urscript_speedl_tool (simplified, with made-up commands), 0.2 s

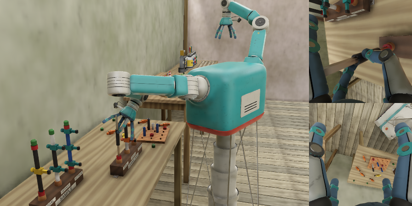R 476 113 1960, 0 100 0, -70 0 -71, 126, tips 0 -73 123, 72 0 123, 0 72 123, -72 0 123. L -188 507 1281, -51 74 -43, -40 24 89, 14, tips 0 12 123, 82 0 119, 0 -15 124, -82 0 119. Base. Camera 728, -1 28 96, 100 2 0

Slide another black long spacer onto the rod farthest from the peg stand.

right: speedl(in_tool([0.000, 0.000, 0.000, 0.00, 0.00, 0.00]), a=5)
right: rq_move(0)
right: set_thumb([0.000, 0.000, 0.000])
right: set_index([0.000, 0.000, 0.000])
right: set_middle([0.000, 0.000, 0.000])
right: set_ring([0.000, 0.000, 0.000])
left: speedl(in_tool([-0.104, 0.040, 0.128, 0.00, 0.00, 0.00]), a=5)
left: rq_move(255)
left: set_thumb([0.000, 0.000, 0.000])
left: set_index([0.000, 0.000, 0.000])
left: set_middle([0.000, 0.000, 0.000])
left: set_ring([0.000, 0.000, 0.000])
set_base([0.000, 0.000, 0.00])
